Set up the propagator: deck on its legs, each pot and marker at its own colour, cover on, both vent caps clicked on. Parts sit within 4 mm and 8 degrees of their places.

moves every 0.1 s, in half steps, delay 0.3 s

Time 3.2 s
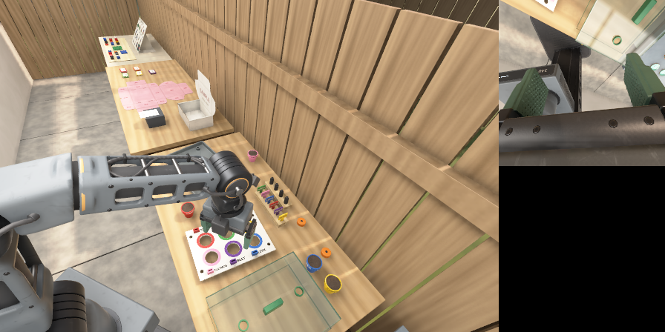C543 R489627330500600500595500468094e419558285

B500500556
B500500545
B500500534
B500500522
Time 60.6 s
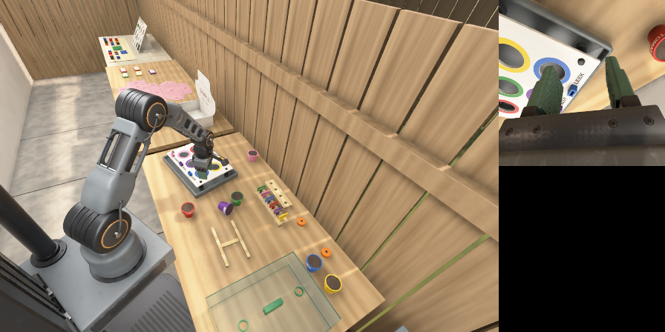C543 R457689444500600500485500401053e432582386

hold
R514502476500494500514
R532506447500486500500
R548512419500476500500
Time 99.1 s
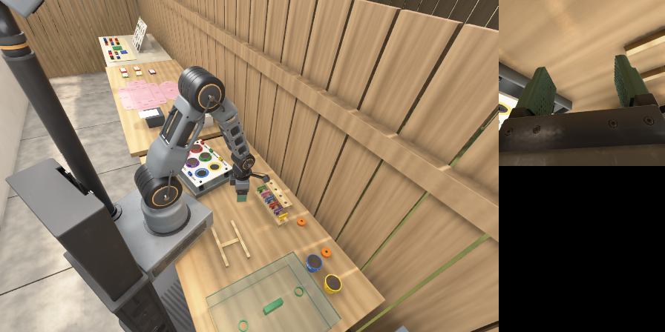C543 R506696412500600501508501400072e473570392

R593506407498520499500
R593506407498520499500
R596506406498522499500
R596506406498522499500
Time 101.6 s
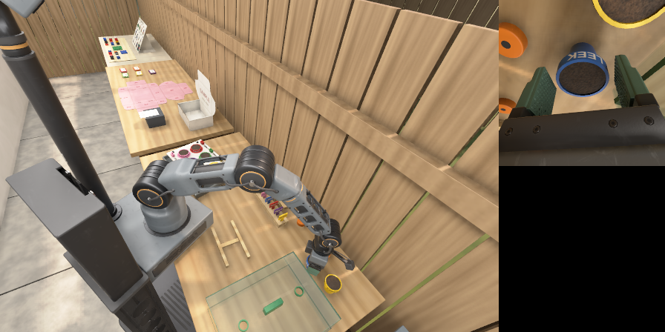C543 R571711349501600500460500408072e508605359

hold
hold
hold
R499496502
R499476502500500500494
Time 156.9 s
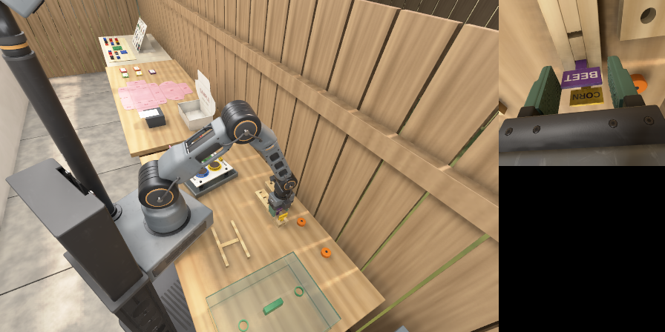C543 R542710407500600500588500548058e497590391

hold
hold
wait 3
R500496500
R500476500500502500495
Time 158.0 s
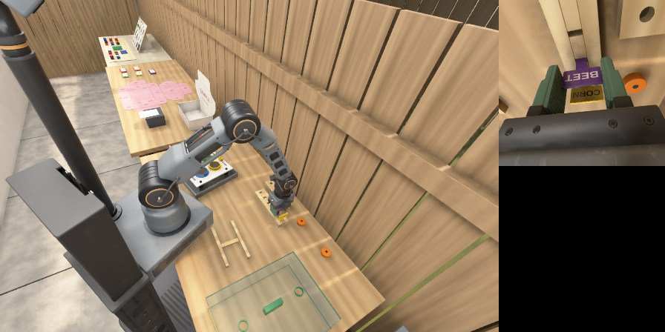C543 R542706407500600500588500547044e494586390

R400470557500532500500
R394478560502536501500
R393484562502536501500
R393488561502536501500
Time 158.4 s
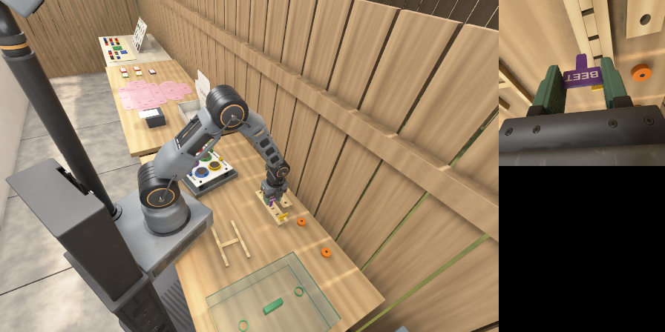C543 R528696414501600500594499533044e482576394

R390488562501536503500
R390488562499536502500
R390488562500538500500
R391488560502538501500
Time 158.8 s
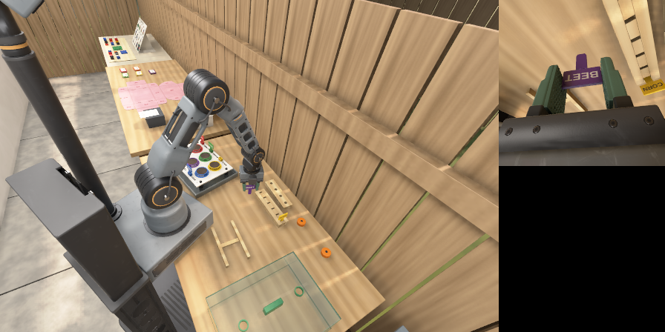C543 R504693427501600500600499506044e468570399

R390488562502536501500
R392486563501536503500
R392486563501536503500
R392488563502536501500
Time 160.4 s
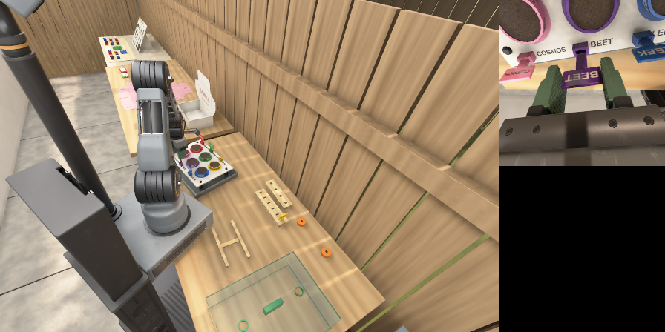C543 R424691470500600500565500424044e430574418

hold
R500504500
R500508500
R500510500
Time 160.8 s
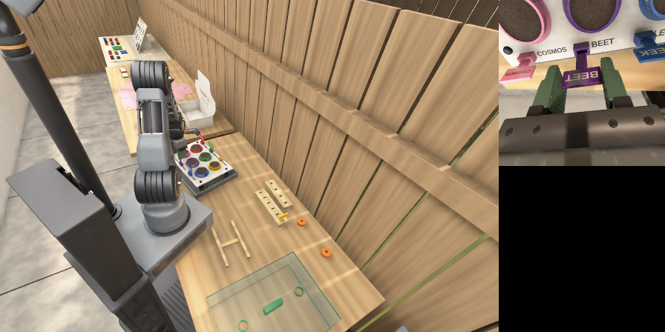C543 R424691470500600500565500424044e431574418

R500510500
R500510500
R500510500
R500512500
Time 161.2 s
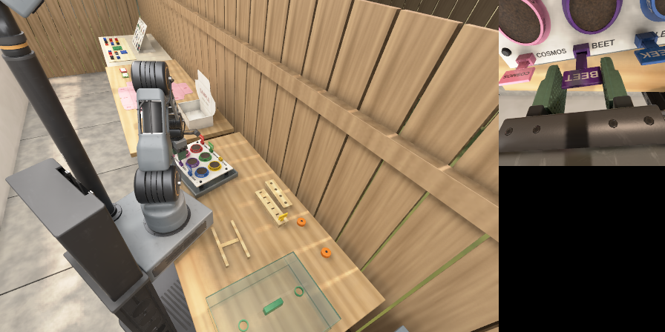C543 R424692470500600500565500424044e430575420

R500512500
R500512500
R500510500
hold
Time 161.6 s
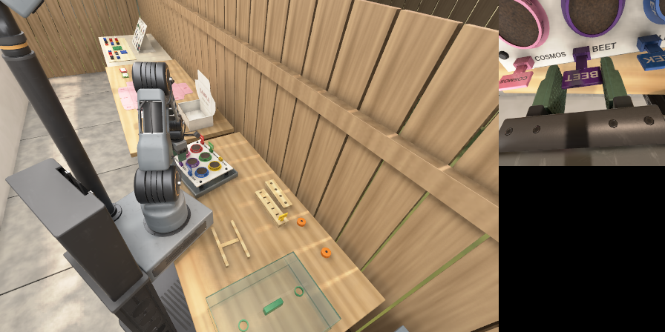C543 R424695470500600500565500424044e430576421

hold
hold
hold
R500500500500500500510
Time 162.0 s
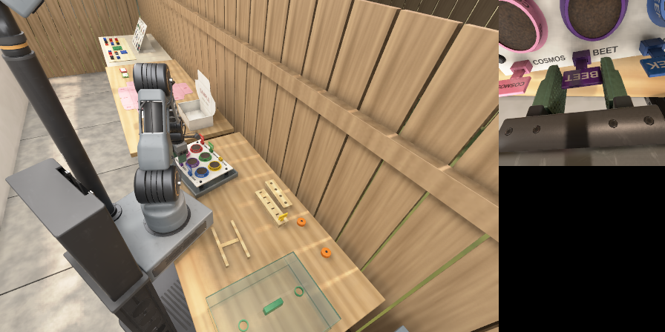C543 R424697470500600500565500424044e430577422

R500500500500500500507
hold
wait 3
R503484499
R503458499
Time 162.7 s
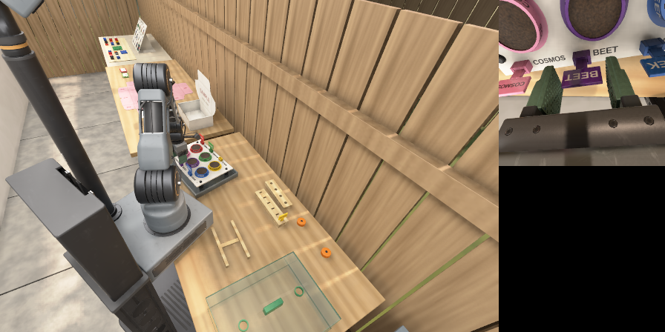C543 R424697470500600500565500424051e430577422

R518438490500502500500
R543432472
R571444456500504500500
R595466443500506500500
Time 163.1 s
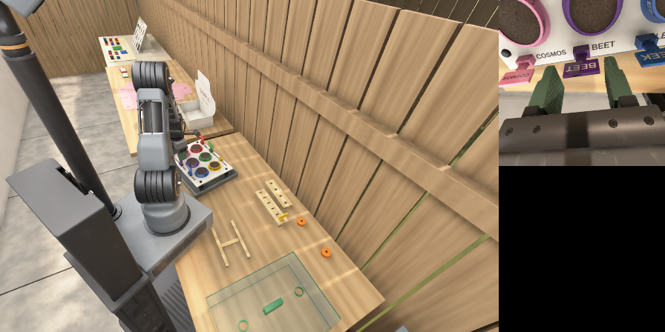C543 R425689469500600500564500424051e431573417

R606490436
R611506432500504500500
R611516432500506500500
R611522432498506499500
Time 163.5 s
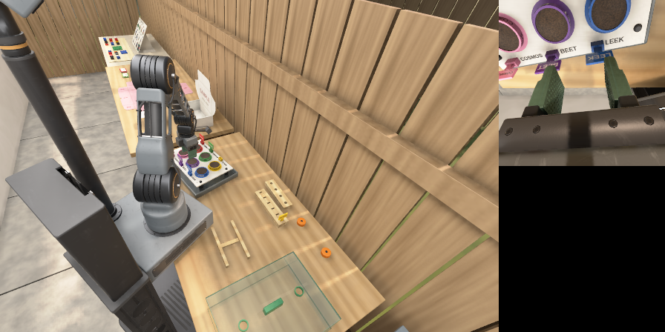C543 R445681458500600501562501422051e440565404

R610524433498506499500
R610526433499506497500
R611524432499504497500
R611524432498504499500
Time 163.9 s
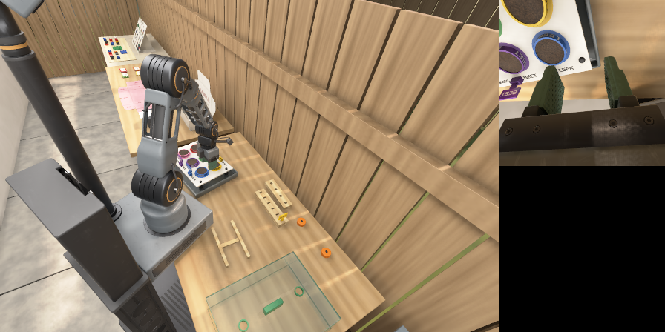C543 R469685444499600501559501419051e450565400

R610526433498506499500
R613526433499506497500
R613524433499506497500
R613524433
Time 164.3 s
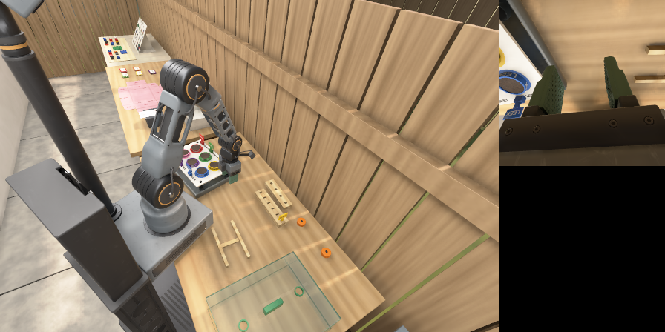C543 R494690430499600500555501417051e463567398

R611526432498504499500
R611526432498506499500
R610524433500506500500
R609524435501506498500
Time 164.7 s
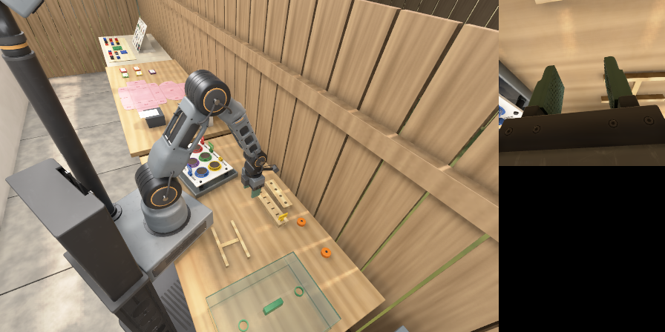C543 R518695415500600500552500415051e478573393

R595522443499504497500
R572518457498504499500
R546512474
hold
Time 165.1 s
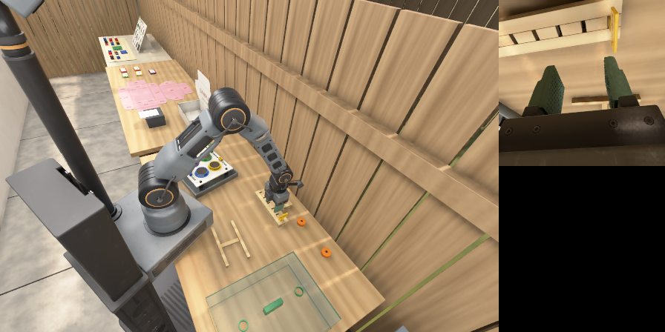C543 R541700402500600501549501413051e492582387

R504502498
hold
hold
R500500500500500500469
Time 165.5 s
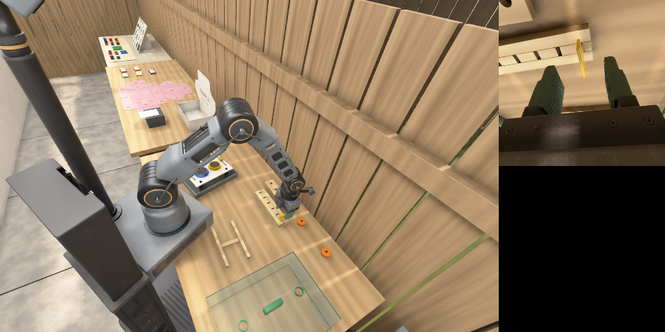C543 R547701399500600500548500412051e495585385

hold
hold
hold
hold
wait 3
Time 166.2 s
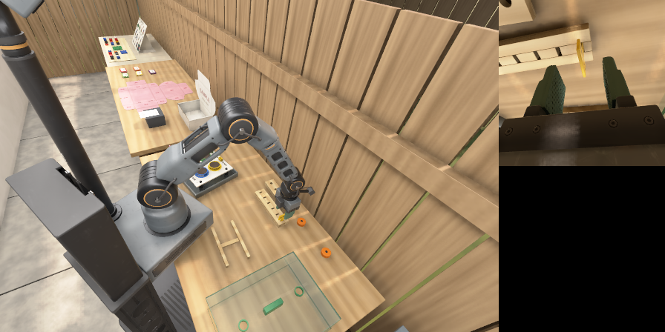C543 R547701399500600500548500412039e495585385

hold
hold
R500508500
R500526500
R502538501
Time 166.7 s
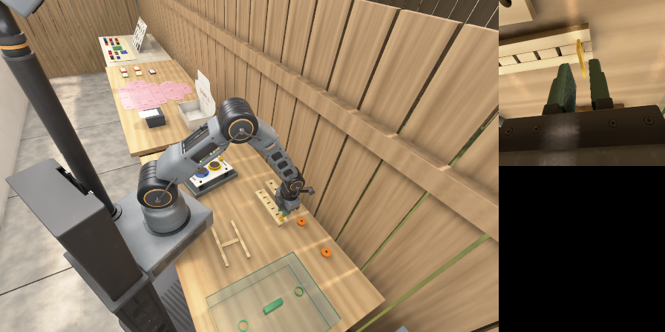C543 R547701399500600500548500412020e495585385

R500540500
R500530500
hold
hold
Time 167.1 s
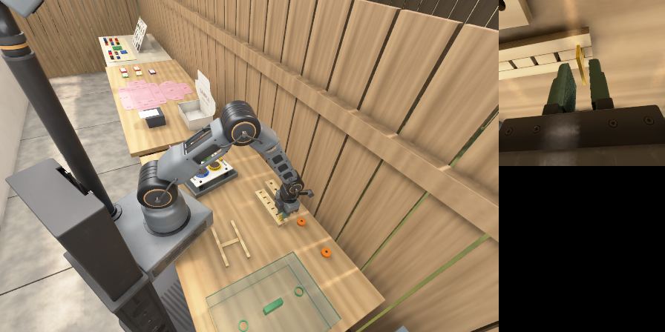C543 R547707399500600500548500412020e498590386

hold
hold
R500500500500498500480
hold
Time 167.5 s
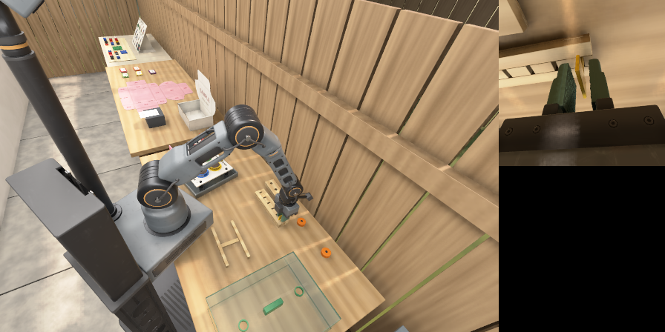C543 R547710399500600500548500412020e499591386

hold
hold
hold
hold
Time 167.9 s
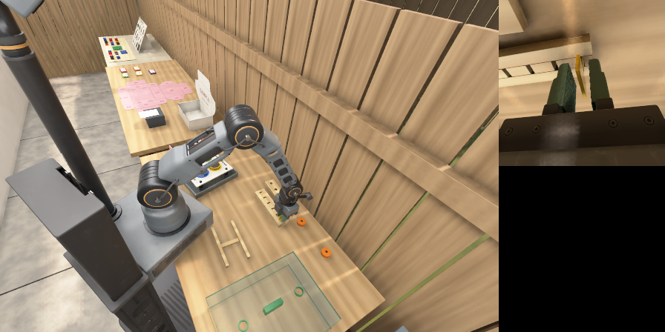C543 R547710399500600500548500413012e499591386

R499486502
R499464502
R486448515500492500500
R467446539500478500500
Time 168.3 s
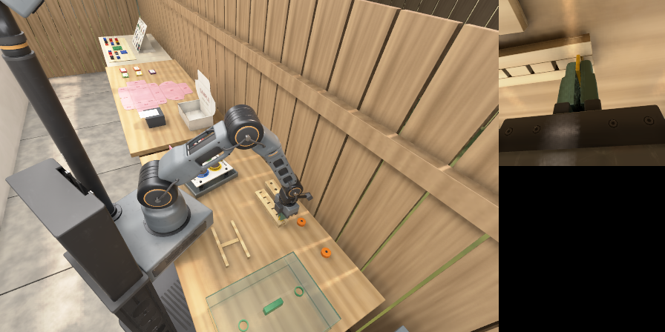C543 R547709399500600500548500412003e498590386

R447456564500462500500
R429466583500450500500
R420476594500444500500
R418484598500442500500
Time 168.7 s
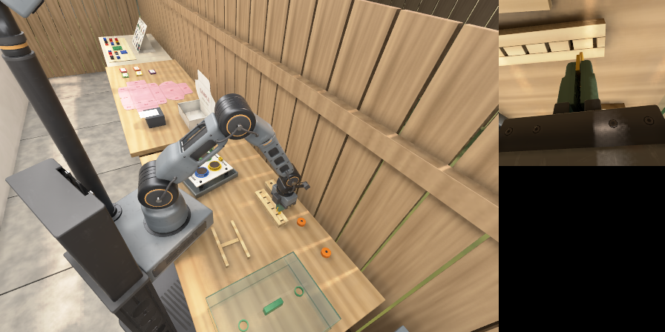C543 R540698407500600500562500421003e490582389

R418488598502442501500
R418490598501442503500
R417490599499440502500
R417488599500440500500
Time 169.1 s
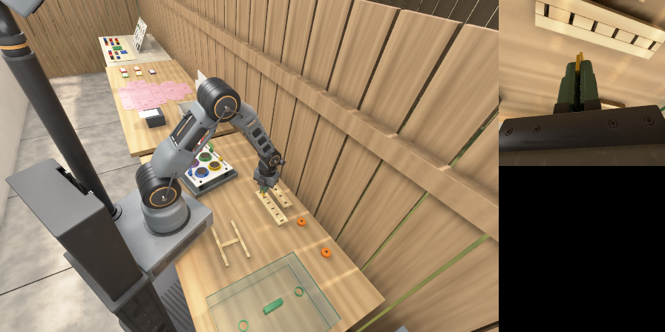C543 R522694427501600500589499455003e479576399

R417488599502442501500
R417488599502442501500
R417490599502442501500
R417490599502442501500
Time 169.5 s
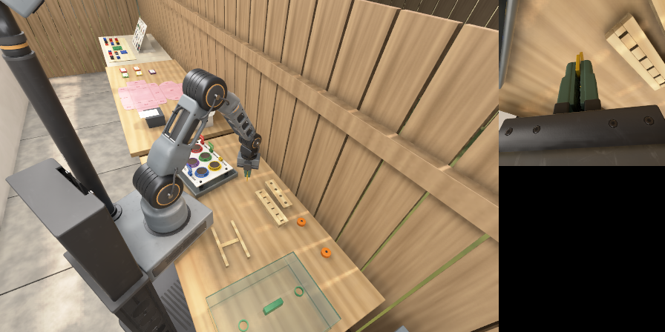C543 R503691448501600500600499498003e469575408

R420490599500442500500
R421494597500442500500
R432504583501450503500
R452514557501466503500
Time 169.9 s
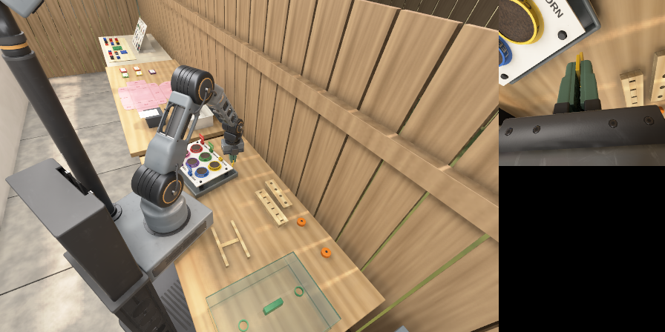C543 R484689469501600500591499541003e459577417

R473516533502480501500
R491508515
hold
hold
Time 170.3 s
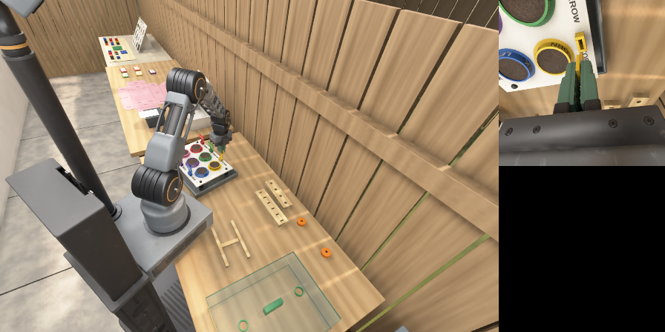C543 R472690482500600500577500564003e454581424

hold
R500502500
R501508498
R501510498
R501512498
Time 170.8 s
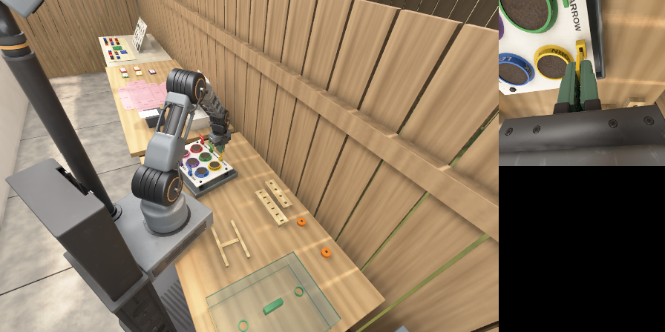C543 R472691483500600501576500565003e454582425

R500512500
R500512500
R500510500
R500510500
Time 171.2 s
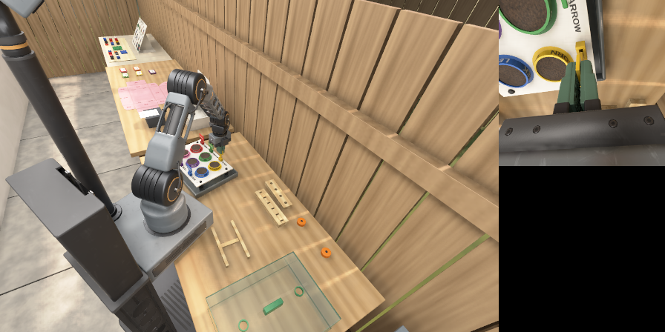C543 R472693483500600501576500565003e455583426

R500510500
R500510500
R500506500
hold
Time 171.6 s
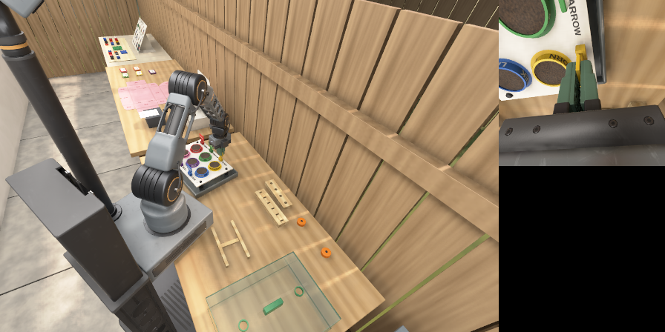C543 R472695483500600501576500565003e455584427

hold
R500500500500500500531
hold
hold
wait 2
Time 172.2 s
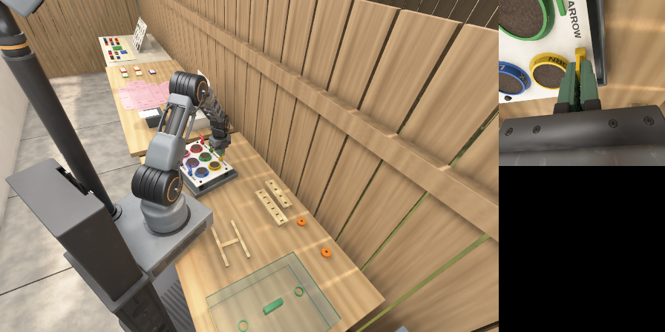C543 R472697483500600501576500565003e455585427

hold
hold
hold
R501488498
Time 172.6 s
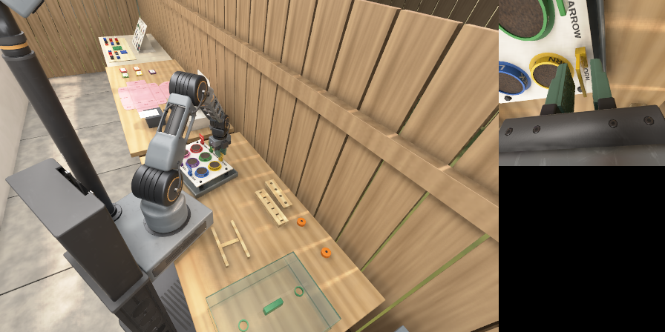C543 R472697483500600501576500565032e455585427

R502466497
R512452477500506500500
R526452446500516500500
R541462417500526500500
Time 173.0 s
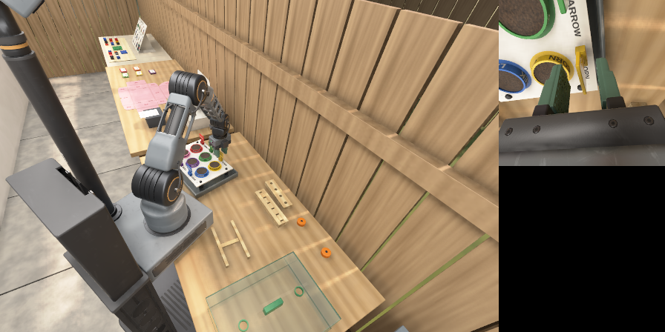C543 R473693483500600501576500565034e455583426

R551476396498532499500
R555486386498534499500
R557492382500536500500
R557494382500536500500
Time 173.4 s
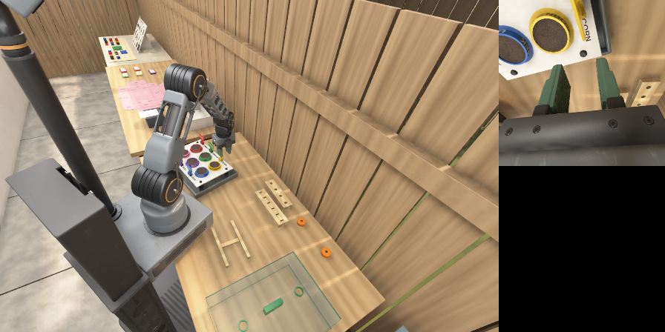C543 R481685466500600501586499550034e457573413

R555496381497534501500
R556496380497534501500
R554496379498536499500
R552496379498536499500
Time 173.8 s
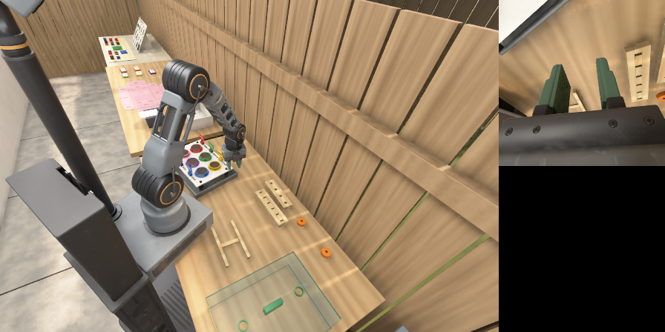C543 R494683441500600501597500526034e461567399

R547496379498536499500
R544496377500536500500
R543496374500536500500
R539496374498536499500
